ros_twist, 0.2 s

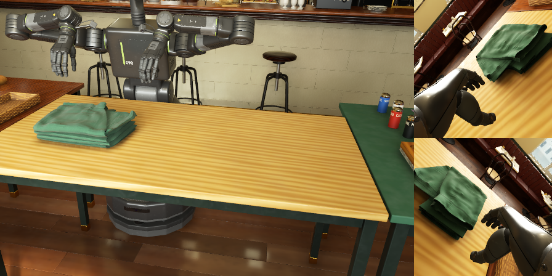R 402 -182 961, 0 0 -100, 100 8 0, 70, tips 15 4 124, 21 89 126, 4 89 126, -12 89 121, -27 90 109. L 379 148 953, 0 0 -100, -96 26 0, 69, tips 15 -5 124, 21 -89 126, 4 -89 125, -12 -89 121, -28 -92 108. Base. Camera 1717 600 1339, -90 -15 -42, -17 98 2

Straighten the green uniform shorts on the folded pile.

right_twist: {linear: {x: 0.012, y: 0.000, z: -0.005}, angular: {x: 0.00, y: 0.00, z: 0.00}}
right_gripper: {position: 0.070}
right_thumb: {thumb_x: 0.000, thumb_y: 0.000, thumb_z: 0.000}
right_index: {index_x: 0.000, index_y: 0.000, index_z: 0.000}
right_middle: {middle_x: 0.000, middle_y: 0.000, middle_z: 0.000}
right_ring: {ring_x: 0.000, ring_y: 0.000, ring_z: 0.000}
right_little: {little_x: 0.000, little_y: 0.000, little_z: 0.000}
left_twist: {linear: {x: 0.012, y: 0.000, z: -0.005}, angular: {x: 0.00, y: 0.01, z: 0.00}}
left_gripper: {position: 0.069}
left_thumb: {thumb_x: 0.000, thumb_y: 0.000, thumb_z: 0.000}
left_index: {index_x: 0.000, index_y: 0.000, index_z: 0.000}
left_middle: {middle_x: 0.000, middle_y: 0.000, middle_z: 0.000}
left_ring: {ring_x: 0.000, ring_y: 0.000, ring_z: 0.000}
left_little: {little_x: 0.000, little_y: 0.000, little_z: 0.000}
cmd_vel: {linear: {x: -0.050, y: 0.000}, angular: {z: 0.00}}
